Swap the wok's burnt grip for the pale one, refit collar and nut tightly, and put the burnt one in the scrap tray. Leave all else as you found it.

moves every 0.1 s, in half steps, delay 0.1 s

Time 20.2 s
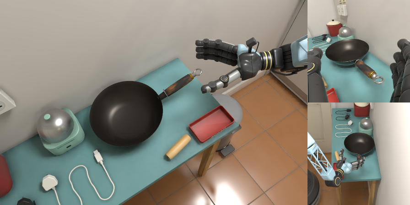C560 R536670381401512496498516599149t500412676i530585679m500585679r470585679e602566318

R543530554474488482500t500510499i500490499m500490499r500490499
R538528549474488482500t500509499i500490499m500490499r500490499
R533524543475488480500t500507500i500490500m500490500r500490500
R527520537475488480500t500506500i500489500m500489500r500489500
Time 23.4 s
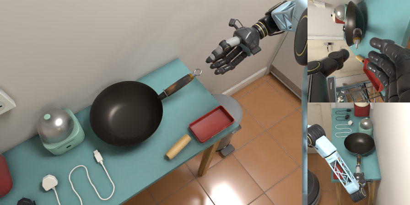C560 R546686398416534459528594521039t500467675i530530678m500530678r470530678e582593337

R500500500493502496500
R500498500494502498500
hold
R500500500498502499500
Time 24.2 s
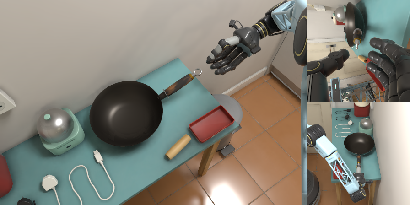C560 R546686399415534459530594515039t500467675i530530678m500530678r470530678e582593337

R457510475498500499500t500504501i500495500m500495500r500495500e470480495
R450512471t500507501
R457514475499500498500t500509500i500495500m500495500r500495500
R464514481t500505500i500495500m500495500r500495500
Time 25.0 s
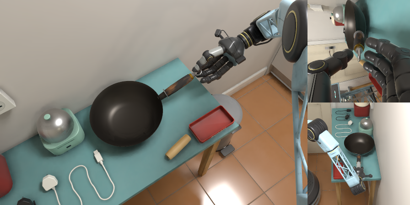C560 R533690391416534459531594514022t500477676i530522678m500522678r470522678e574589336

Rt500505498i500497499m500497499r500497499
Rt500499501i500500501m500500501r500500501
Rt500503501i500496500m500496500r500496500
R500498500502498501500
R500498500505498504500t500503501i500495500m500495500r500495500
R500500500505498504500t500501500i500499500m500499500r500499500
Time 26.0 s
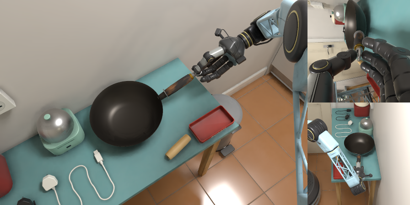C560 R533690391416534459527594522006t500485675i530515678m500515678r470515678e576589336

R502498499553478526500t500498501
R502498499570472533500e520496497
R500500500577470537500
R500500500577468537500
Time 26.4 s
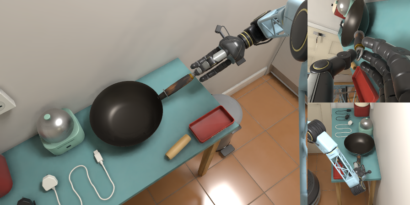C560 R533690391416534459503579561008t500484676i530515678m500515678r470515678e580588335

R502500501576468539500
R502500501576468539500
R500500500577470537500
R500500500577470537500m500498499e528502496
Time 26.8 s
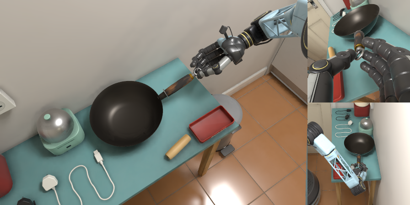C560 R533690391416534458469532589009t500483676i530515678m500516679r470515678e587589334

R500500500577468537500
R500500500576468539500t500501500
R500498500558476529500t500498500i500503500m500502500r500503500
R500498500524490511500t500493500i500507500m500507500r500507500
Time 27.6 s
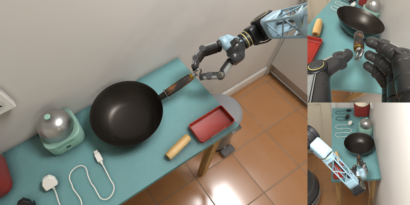C560 R533690391416534458451484586032t500471676i530525678m500527677r470525678e591589334

R498500499427530464500
R501500498423530463500
R500500500423530463500
R498500499423530463500
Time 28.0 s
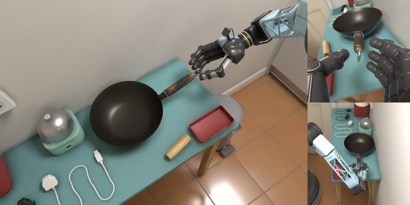C560 R533690391416534458474541587039t500468676i530530678m500531678r470530678e584589335

R500500500426532462500e465496505
R501500498426532462500
R498500499423530463500
R500502500423530463500
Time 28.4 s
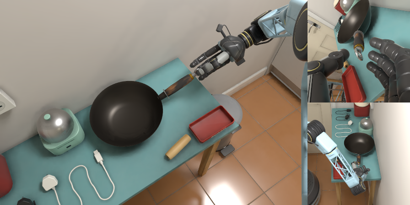C560 R533690391416535459504580560039t500468676i530530678m500531678r470530678e579588335

R502502501423530463500
R498498499426532462500e468500503
R498500499426532462500
R498498499425530464500
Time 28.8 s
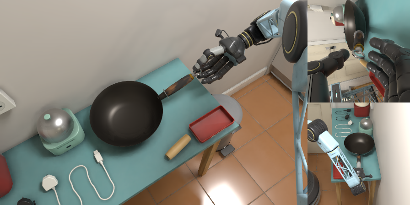C560 R533690392416535459539592498039t500468676i530530678m500531678r470530678e572589336

R501500498427530464500t500501501i500498500m500497500r500498500
R500500500427530464500t500505501i500494500m500494500r500494500e470504502
R498498499427530464500t500505500
R500500500427528464500t500506500i500494500m500494500r500494500
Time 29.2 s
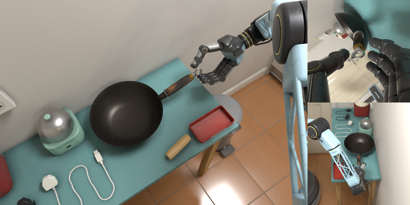C560 R533690391416534459552569450036t500469676i530529678m500529678r470529678e568589336

R500500500427528464500t500506500i500494500m500494500r500494500
R500500500427530464500t500504499i500498499m500498499r500498499
R498500499427530464500t500510496i500494498m500494498r500494498
R501502498427530464500t500502500i500499500m500499500r500499500e476510503
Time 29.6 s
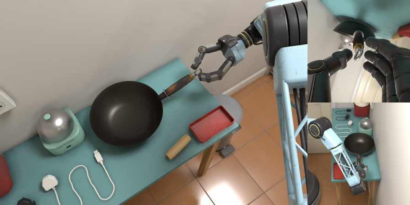C560 R533690391416534459547511413023t500475676i530522678m500522678r470522678e563591337

R500502500444524471500t500505499i500497500m500497500r500497500
R500500500471512485500t500508498i500496499m500496499r500496499
Rt500499500i500500501m500500501r500500501
Rt500497502i500502501m500502501r500502501
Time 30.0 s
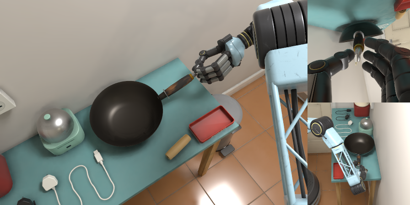C560 R533690391416534459534474409012t500482674i530518677m500518677r470518677e560592337

Rt500494502i500503501r500503501
R498500499498500499500t500501501i500497500m500497500r500497500
R498500501494502498500t500504501i500495500m500494500r500495500e506500500
Rt500504500e515498500
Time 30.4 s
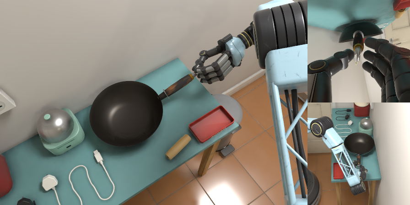C560 R533690391416534458534473410016t500479676i530519678m500519678r470519678e560592337

R499500502502500501500t500502499i500498499m500498499r500498499e519494499
R500500500513496506500t500508497i500495498m500496498r500495498e519494499
R500500500528490512500t500501500i500499500m500499500r500499500
R502500501544482521500m500500501e535492495
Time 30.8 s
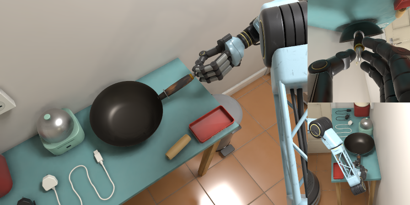C560 R533690392416534459536478409006t500484675i530514677m500514677r470514677e564591337

R500498500560474530500m500501501e549490496
R502498501571470535500
R500496500577470537500
R500498500577470537500
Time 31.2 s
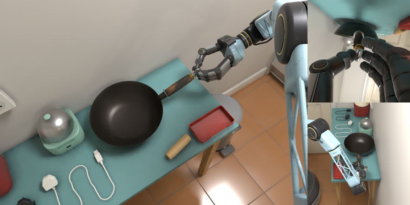C560 R533690392416534458552527419008t500483676i530515678m500515678r470514678e573589336

R502498499577470537500
R500498500574470538500
R500498500574470538500t500501500
R500500500575470536500
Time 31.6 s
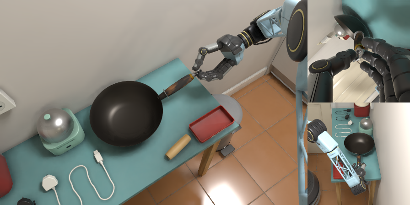C560 R533690392416534459552572454009t500483676i530515678m500515678r470514678e578589336

R502500499577470537500m500498499e522498496
R501498498577468537500
R500500500575468536500
R502500501574470538500t500502500m500498499
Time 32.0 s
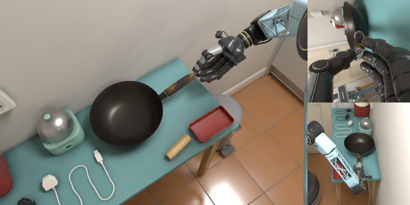C560 R533690391416534458530594518009t500483676i530515678m500516678r470514678e584588334

R502500501576470539500
R502500501577470537500m500497499
R502498501577470537500t500502499
R501500498576468539500
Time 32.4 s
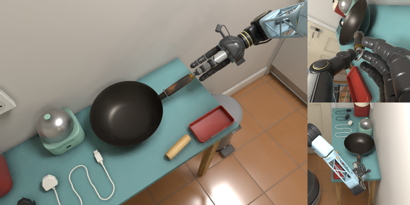C560 R533690391416534459496573568009t500483677i530515678m500515678r470514678e592589333

R502500501578468539500
R502500501578468539500
R502500501579468537500e531508494
R502500501579468537500m500497499
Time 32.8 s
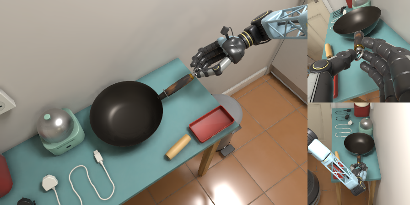C560 R533690391416534458463520591008t500483676i530515678m500515678r470514678e599592332

R500498500578468539500
R502500501565474534500t500499499i500503500m500500499r500503500
Rt500494499i500506500m500504500r500506500
R498498499497502497500t500489499i500509500m500509500r500509500
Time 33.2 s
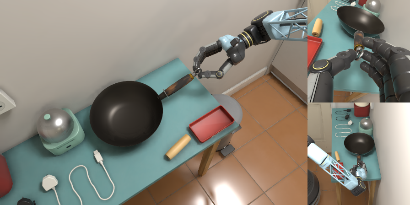C560 R533690391416534458448469580008t500483676i530515678m500515678r470515678e605594331

R498498501469512485500t500486500i500511500m500514500r500511500
R500498500451520475500t500487500i500511500m500514500r500511500
R500500500434526468500t500492501m500509500
R500500500425530464500m500503500
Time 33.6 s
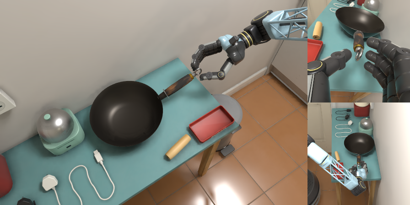C560 R533690392416534458454493588036t500469675i530527678m500529678r470527678e601592332

R498500499424532461500e460488509
R500500500424532461500
R499500498423532463500
R500502500423532463500
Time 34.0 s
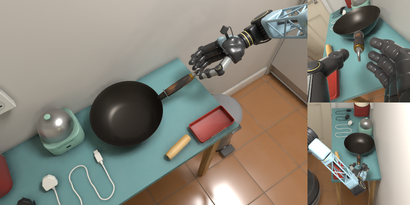C560 R533690392416535459481552583040t500467676i530530678m500531678r470530678e593590333

R500500500423530463500
R498498499424530461500e458494507
R498500499424530461500
R498500499423532463500
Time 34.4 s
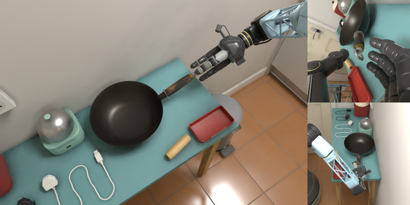C560 R533690392416534458515589543040t500467676i530530678m500530678r470530678e586589334

R501500498423532463500
R502500499423530463500
R500500500426530462500
R498502499426530462500t500502500i500498500m500499500r500498500
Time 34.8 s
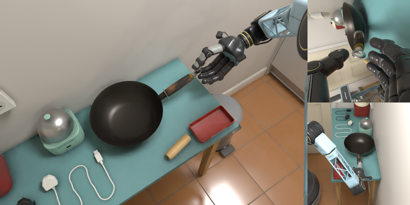C560 R533690391416534458543589485040t500467676i530530678m500530678r470530678e580589335

R498500499423532463500t500505500i500495500m500495500r500495500
R498500499423532463500t500505500m500492500e465504505
R500500500423530463500t500505500i500495500m500495500r500495500
R498500499426530462500t500505500i500495500m500495500r500495500
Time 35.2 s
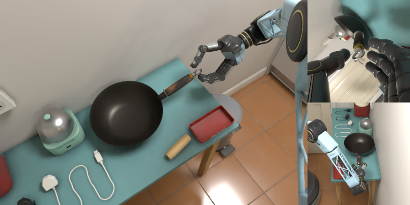C560 R533690392415534459553558438033t500470676i530527678m500527678r470527678e575589336

R500500500427530464500t500505500i500495500m500496500r500495500
R502500501427530464500t500504499i500498500m500498500r500498500
R500500500427528464500t500511497i500495499m500494499r500495499
R498500499445522474500t500501500i500499500m500499500r500499500
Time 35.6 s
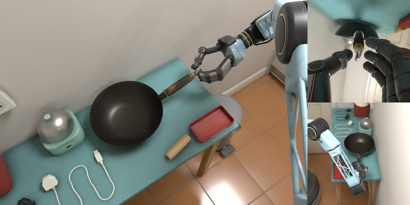C560 R533690392415534459544502410023t500475676i530522678m500522678r470522678e570590336

R500500500475510486500t500506498i500496499m500497499r500496499
Rt500497501i500501500m500501500r500501500
R500498500500500500500
Ri500501501r500501501
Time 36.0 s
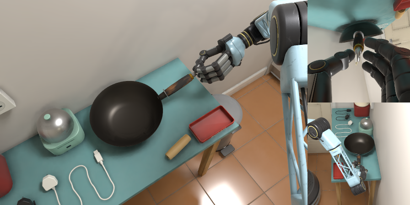C560 R533690392416535458534474410015t500480674i530519677m500519677r470519677e568590337

R498500499t500502501i500497501m500498501r500497501
R498502501500498500500i500496501m500497501
R496500501t500504501i500494500m500496501r500495500
R498500501504498501500t500501500i500498499m500499500r500498499
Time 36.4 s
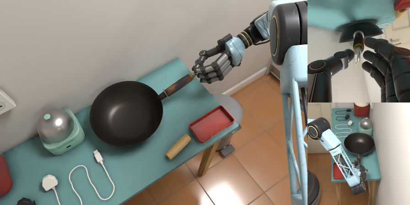C560 R533690392416534458535474410015t500480676i530518679m500518678r470518679e568590337

R500500500514494508500t500506498i500496499m500497499r500496499
R500500500529488515500t500502500i500499500m500498500r500498500
R500498500545482524500t500504499i500498500m500497500r500498500e509496498
R500498500562476530500t500506498i500496499m500496499r500497499
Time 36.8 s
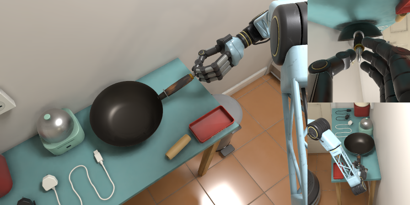C560 R532690392416534458541490410008t500483675i530514678m500515678r470514678e569590337

R502498499571470535500t500500501i500501500m500499500r500501500
R502498499574468538500i500501500r500501500
R500498500574470538500t500497501m500501500
R500500500574470538500
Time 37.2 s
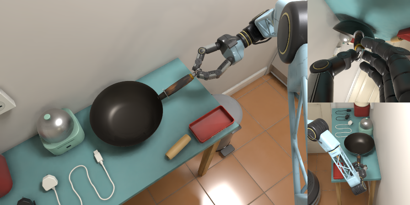C560 R532690392416534458554546429007t500484676i530514678m500515678r470514678e575589336

R500498500575470536500t500499500e520496497
R502500501575470536500
R500498500574470538500
R502500499574470538500m500499500
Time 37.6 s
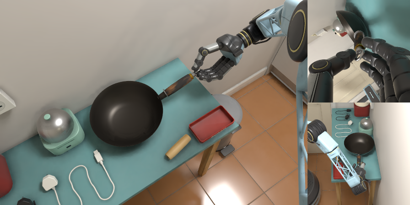C560 R532690392416534458549582471009t500482676i530514678m500516678r470515678e578589336

R502500499574470538500
R502498499575470536500t500501500m500498500
R502500501577470537500
R500500500576470539500
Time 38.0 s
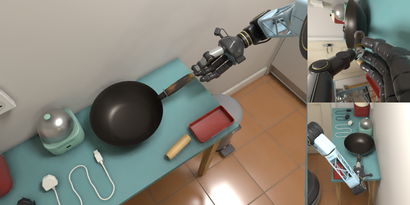C560 R533690392416534458520592535010t500482676i530514678m500516679r470515678e587589334

R500500500576468539500e528506496
R502500501578468539500t500502499m500497499
R500498500578468539500
R502498501578468539500
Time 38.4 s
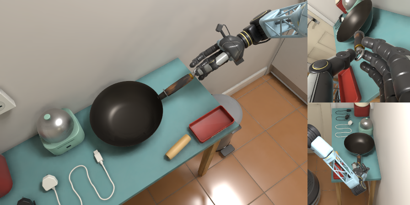C560 R533690391416534458484559579009t500482676i530514678m500515679r470515678e593590333

R500500500578468539500
R501500498578468539500m500497498
R502500501578468539500e533510495
R502498501576468539500
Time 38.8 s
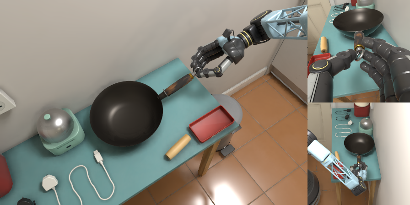C560 R533690392416534458458508590008t500483676i530514678m500515678r470515678e599592332

R500498500558478529500t500496500i500504500m500501499r500504500
R500498500524492511500t500492500i500507500m500506499r500507500
R500498500489504495500t500487500i500510500m500511499r500510500
R499500502465514484500t500487500i500512500m500516500r500512500
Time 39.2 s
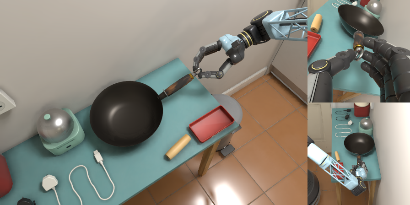C560 R533690392416534458447466578015t500479676i530519678m500518677r470519678e604593332

R500502500447522474500t500490500i500510500r500510500
R501500498433528466500i500507500m500507501
R498500499426530462500
R498500499424530461500
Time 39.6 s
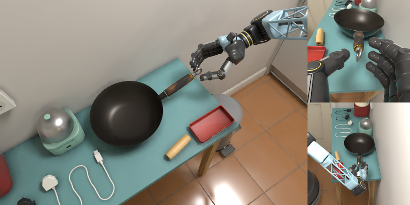C560 R533690392416534458457503590039t500468676i530529678m500531677r470529678e600592332

R500500500424532461500
R500500500423532463500e461492505
R498500499423532463500
R498500499424530461500
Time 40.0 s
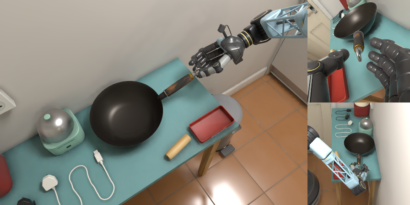C560 R533690392416534458490566574040t500467676i530530678m500531678r470530678e590590334

R501498498424530461500
R500498500423530463500
R500500500423532463500
R498500499424532461500
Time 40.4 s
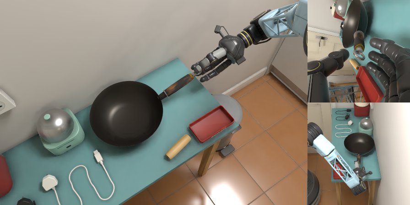C560 R533690392416534458524593526040t500467676i530530678m500531678r470530678e584589335

R500500500424530461500
R498500499424530461500e465502505
R500502500426530462500t500502500i500498500m500499500r500498500
R499500498428530462500t500506500i500494500m500495500r500495500
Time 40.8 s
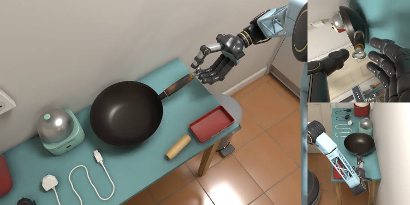C560 R533690392416534458547584475040t500467676i530530678m500531678r470530678e579589336

R501500498427530464500t500505500i500495500m500492500r500491500
R500500500427530464500t500505500i500495500m500491500r500496500
R500500500427530464500t500505500i500495500m500496500r500496500e470504504
R500500500428530462500t500505500i500495500m500496500r500497500
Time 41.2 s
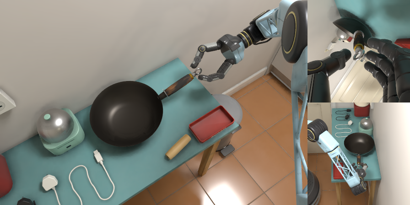C560 R533690392416534458554544428029t500472676i530525678m500524678r470524678e574589336

R498502499426530462500t500501500i500499500m500500501r500499500
R500500500427530464500t500507498i500497499m500496499r500496499
R500500500449522475500t500502500i500499500m500499500r500499500
R500500500476510489500t500504499i500498500m500498500r500498500
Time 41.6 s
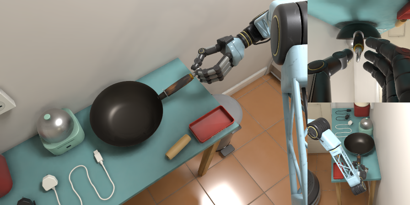C560 R533690392416534458537480409020t500477675i530521678m500521678r470521677e567590337

Rt500498501i500501501m500501501r500501501
Rt500498501i500500501
Rt500499501m500499500r500500501
Rt500503501i500496500m500496500r500496500
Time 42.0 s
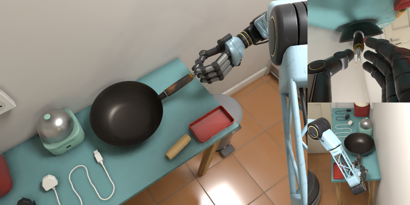C560 R533690392416534458534474410020t500477676i530521679m500521678r470521678e567590337

R499500502502498501500t500505500i500494500m500494500r500494500
R499500502504498501500t500505500r500494500
R500500500506498502500t500504498i500497499m500498499r500497499
R500500500505498504500t500501500m500499500r500499500
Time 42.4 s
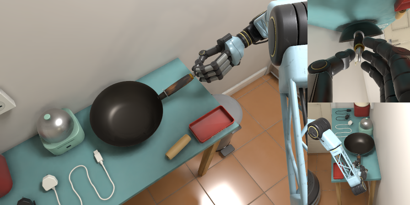C560 R533690392416534458536477409010t500482676i530516678m500516678r470516678e567590337

R500498500505498504500t500502499i500498499m500498499r500498499
R500500500514494508500t500506498i500496499m500496499r500496499
R498498499531488515500t500510496i500494498m500494498r500494498
R500500500549480525500
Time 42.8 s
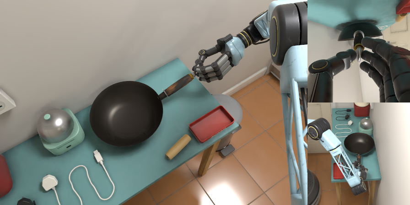C560 R532690392416534458541490409002t500486674i530512677m500512677r470512677e569590337

R502498501564474531500t500497502i500502501m500502501r500502501e515496498
R502498499571470535500t500494504
R500498500573470536500t500493504m500504502
R500500500574470538500t500495502
